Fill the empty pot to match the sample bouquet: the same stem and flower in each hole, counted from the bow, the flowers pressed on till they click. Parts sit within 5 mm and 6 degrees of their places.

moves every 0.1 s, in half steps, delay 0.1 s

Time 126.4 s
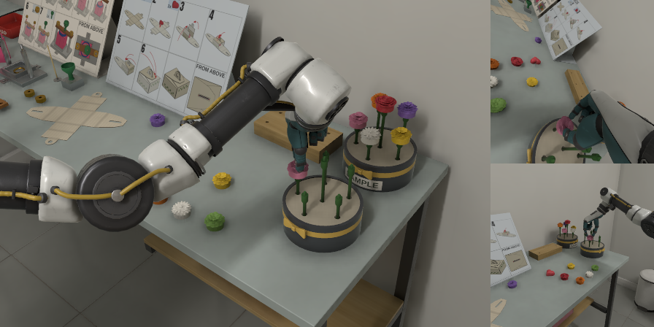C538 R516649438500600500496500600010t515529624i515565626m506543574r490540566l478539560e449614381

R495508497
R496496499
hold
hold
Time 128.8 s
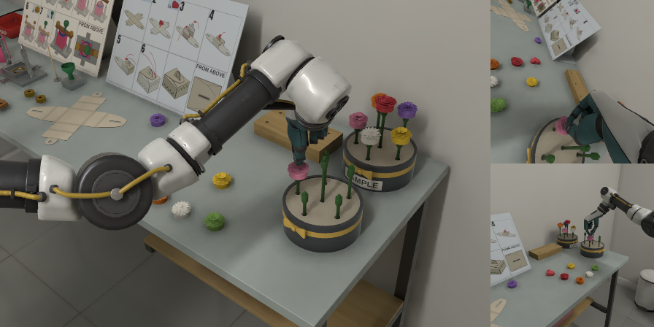C538 R516648438500600500496500600000t516541622i517552623m507543569r490541561l479540555e449614381

Rt501507497i501494497m500500497l500501498
Rt500505498i500496498m500500497r500501498l500501498
R497502498t500501500i499500500m500501498r499501498l500500498
R498504499t500498501i500502501
R498508499t500496501i499504501m500501500r500501500l501499500
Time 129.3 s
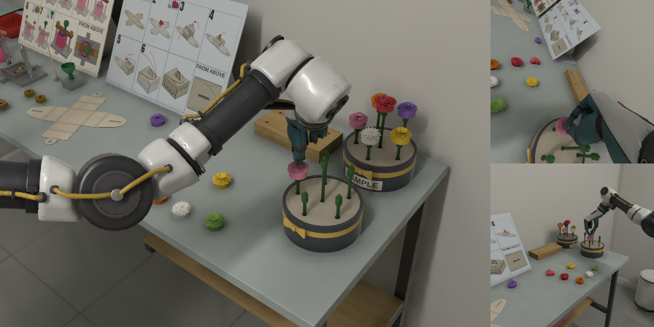C538 R516648438500600500496500600000t515541622i517552623m507544564r490542557l478542552e449614381

R496512499t500496501i499505501m500500502r500500502l501499502
R497516498t499494502i498510503m499499510r500498509l501498508
R497518498t500494502i498512504
R497520498t500494502i498513504m500500506
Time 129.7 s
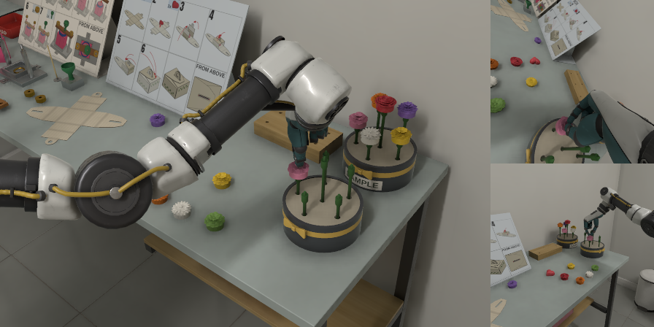C538 R516649438500600501496499600000t515537623i517553622m507544568r490541560l479540554e449613382

Rt500498500i498513504m500500502r500500502
R500498500500500500500i498514504
Ri498514504
Ri498508502
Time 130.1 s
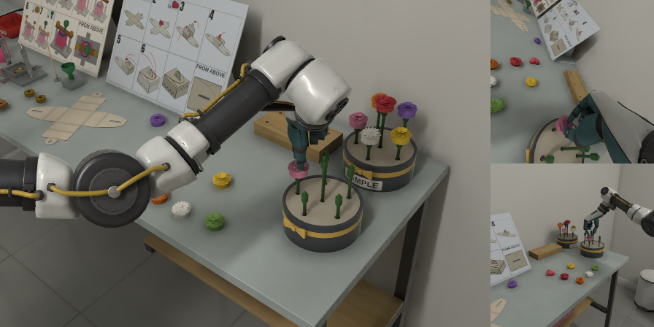C538 R516648438500600501496499600004t515532624i516560625m506543574r490540566l479539559e449613382

Ri500496499
R491492499i501493498
Rt500501500
hold
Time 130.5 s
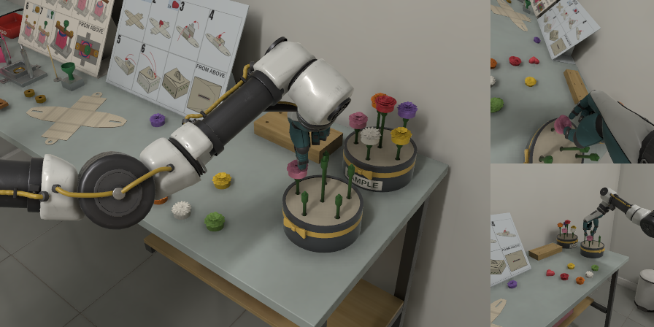C538 R517649439500600501496499600006t515532624i515564626m506543574r490540566l479539559e449614381

Ri500499500
R494494498t500487500i499512500
R491492499t500484500i499515500
R491492496
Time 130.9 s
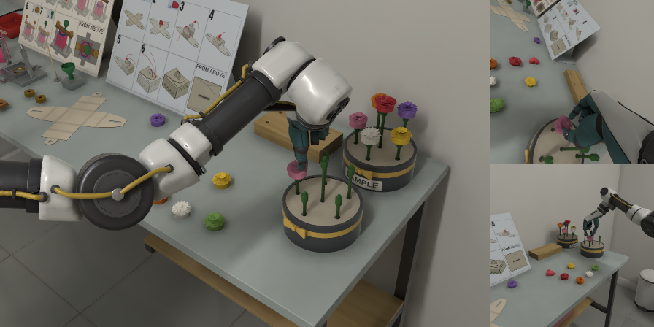C538 R516649439500600501496499600014t515526624i515568626m506543574r490540566l479539559e449614381

R491494496
R491496496497500500500i500502500
R492498497
R496502499
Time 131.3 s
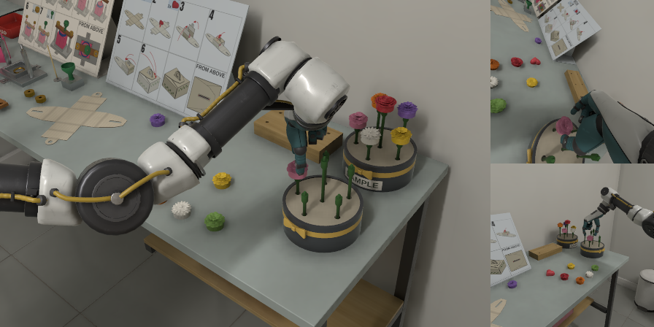C538 R515648438500600500496500600028t515517624i515577626m506543574r490540566l479539559e449615380

R496506499
R496506499
R495506497
R495504497
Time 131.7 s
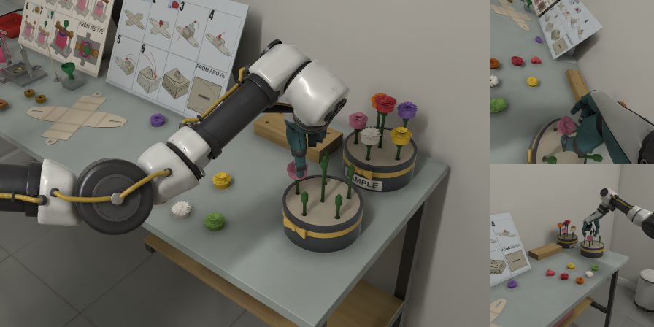C538 R515650438500600500496500600028t515517624i515577626m506543574r490540566l479539559e449615380

hold
R496498499
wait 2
Rt500505500i500495500
hold
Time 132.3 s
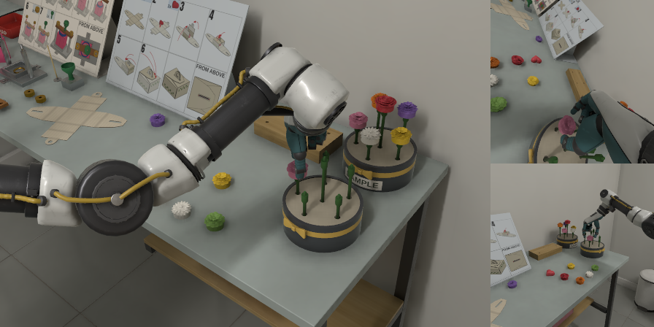C538 R515651438500600500496500600028t515517624i515577626m506543574r490540566l479539559e448615380

R497496498t500505500i500494500
Rt500504500i500494500
Rt500503500i500494500
Rt501500500i500498499
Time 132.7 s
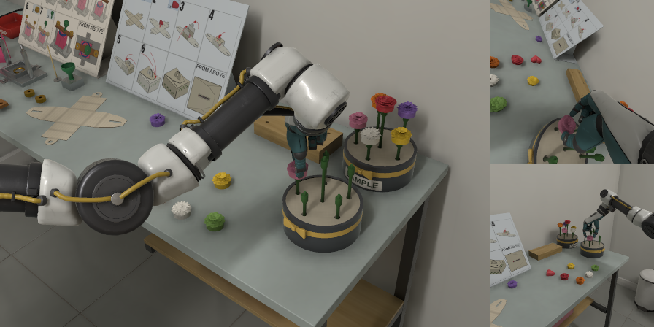C538 R516651438500600500496500600020t515522624i515570626m506543574r490540566l479539559e448615380

Rt501507499i501493498m500500499r500500499l500500499
Rm500500498r500500498l500500498
Rt500508499i501493499m500500497r500500497
Rl500500498
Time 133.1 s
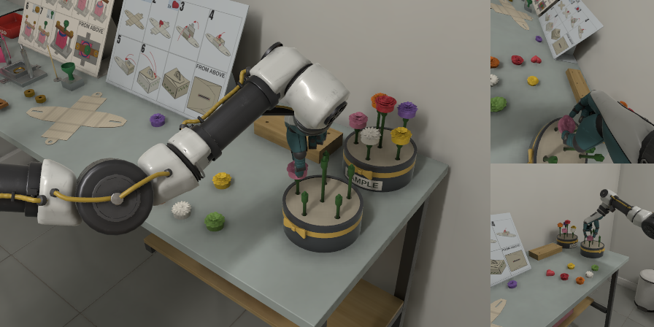C538 R516651438500600500496500600016t515524624i516568625m506543573r490540564l479539558e448615380

Rm500500498
Rt500507499i500493499r500501499
hold
hold
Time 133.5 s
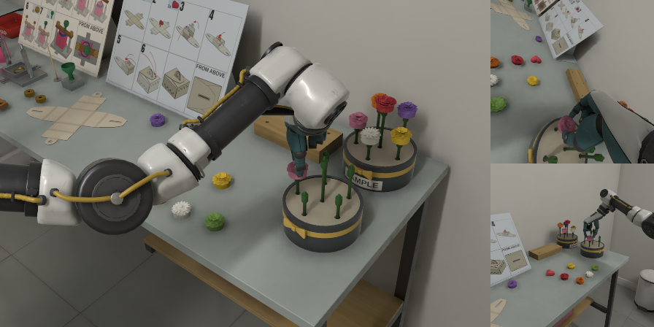C538 R516651438500600500496500600015t515525624i515567625m506543570r490541562l478539557e448615380

hold
R496500499
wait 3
R495502497
R495506497
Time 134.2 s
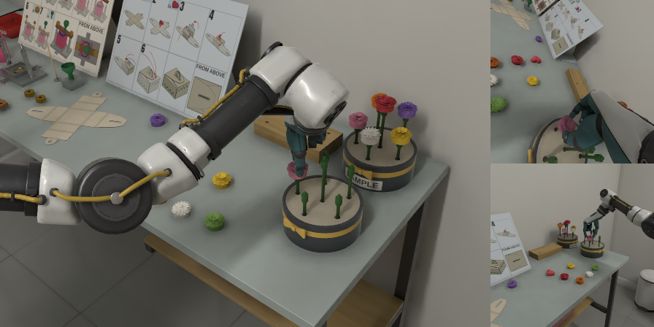C538 R515651438500600500496500600015t515525624i515567625m506543570r490541562l478539557e448615380

R497510498
R497514498
R496516499
R497518498
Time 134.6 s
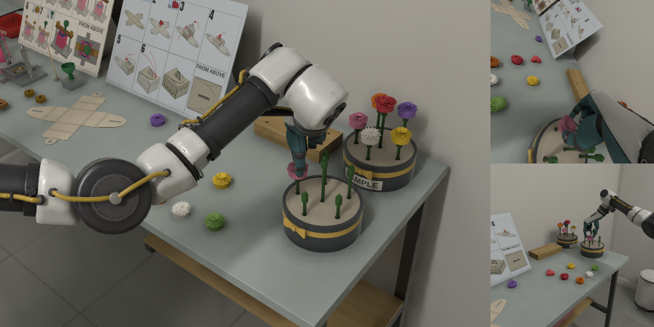C538 R515651438501600500496500600015t515525624i515567625m506543570r490541562l478539557e448615380

R497522498
R497498500500500500500
hold
hold
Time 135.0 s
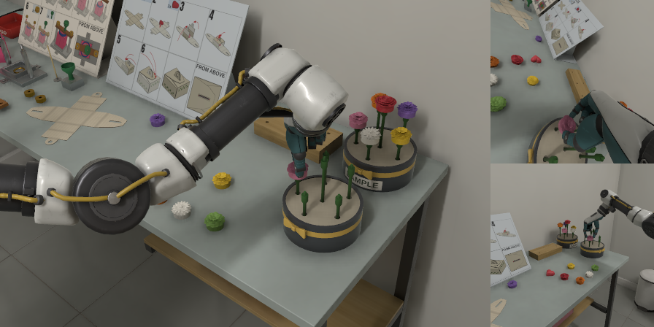C538 R515651438501600500496500600015t514525624i515567625m506543570r490541562l478539557e448615380

Rt501507498i501492498
hold
hold
R495502497499500502500
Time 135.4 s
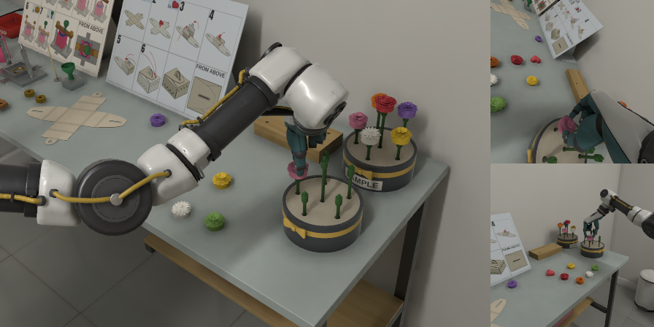C538 R516651439501600500496500600014t515525624i515566625m506543570r490541562l478539557e448615380

R495506497
R495508497
R494512498
R495516497
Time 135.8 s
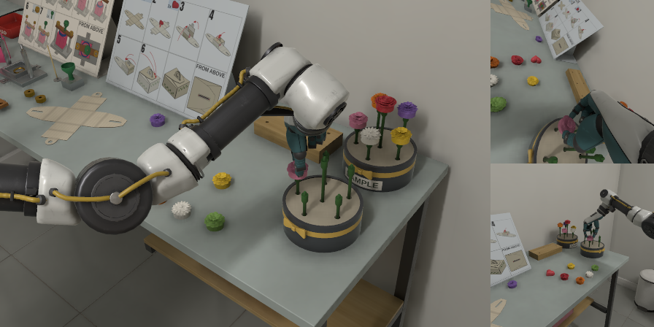C538 R515651438500600500496500600015t515525624i515566625m506543570r490541562l478539557e448615380

R497518498
R497520498
R496524499
R497526498
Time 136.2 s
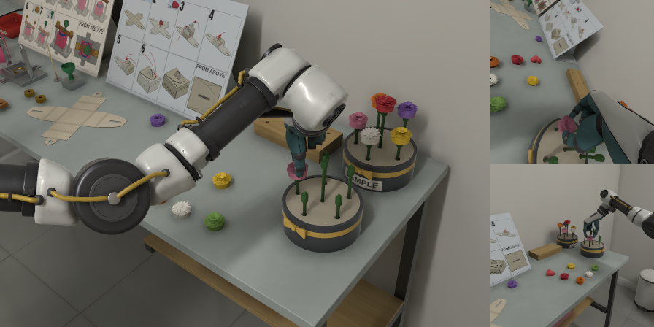C538 R515651438501600501496499600015t514524624i515566625m506543570r490541562l478539557e448615380

R497528498
R497530498
R499500502499500502500
hold
